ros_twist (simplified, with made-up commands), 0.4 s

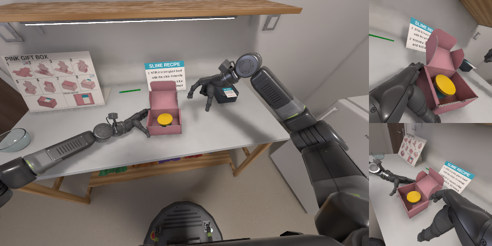R 519 -96 984, -24 35 -91, 82 58 0, 92, tips 15 -7 124, 24 100 125, 6 101 125, -10 40 66, -21 39 59. L 531 127 844, 0 -89 -45, -100 0 0, 96, tips 15 36 106, 21 -130 107, 4 -131 108, -13 -131 105, -31 -125 83. Base. Head -4 45. Camera 112 -5 1334, 64 -5 -77, -7 -100 1

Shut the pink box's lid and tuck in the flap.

right_twist: {linear: {x: 0.000, y: 0.000, z: 0.000}, angular: {x: 0.00, y: 0.00, z: 0.00}}
right_gripper: {position: 0.092}
right_thumb: {thumb_x: 0.000, thumb_y: 0.000, thumb_z: 0.000}
right_index: {index_x: 0.000, index_y: 0.000, index_z: 0.000}
right_middle: {middle_x: 0.000, middle_y: 0.000, middle_z: 0.000}
right_ring: {ring_x: 0.000, ring_y: 0.000, ring_z: 0.000}
right_little: {little_x: 0.000, little_y: 0.000, little_z: 0.000}
left_twist: {linear: {x: -0.002, y: -0.004, z: -0.002}, angular: {x: 0.02, y: 0.00, z: 0.02}}
left_gripper: {position: 0.096}
left_thumb: {thumb_x: 0.000, thumb_y: -0.010, thumb_z: 0.013}
left_index: {index_x: 0.000, index_y: 0.015, index_z: 0.012}
left_middle: {middle_x: 0.000, middle_y: 0.015, middle_z: 0.013}
left_ring: {ring_x: 0.000, ring_y: 0.013, ring_z: 0.010}
left_little: {little_x: 0.003, little_y: 0.011, little_z: 0.013}
cmd_vel: {linear: {x: 0.000, y: 0.000}, angular: {z: 0.000}}
head: {pan: 0.00, tilt: 0.00}
